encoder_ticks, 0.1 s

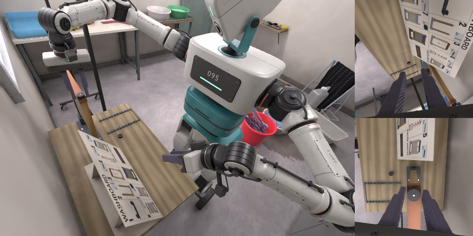R joints 125 52 -119 85 111 -91 132, 498 -346 381, 1 1 -100, 97 -24 0, 36. L joints 64 59 -61 128 96 -60 139, 384 65 328, 11 -69 -72, 96 -12 26, 32. Torso joints 393. Base. Camera 632 261 832, -55 -44 -71, -71 69 13
3466,2637,695,3020,3308,1015,3553,36,2780,2721,1348,3500,3145,1361,3631,32,393,0,0,2048

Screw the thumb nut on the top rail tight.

3455,2642,715,3023,3296,1007,3247,36,2781,2722,1349,3500,3146,1360,3631,32,393,0,0,2048
